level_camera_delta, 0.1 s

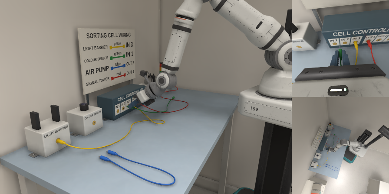R -67 333 975, -68 62 40, 51 0 86, 11. Base. Camera 406, 0 29 96, 100 1 0

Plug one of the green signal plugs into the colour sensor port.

R473499452500500500489 B500500500
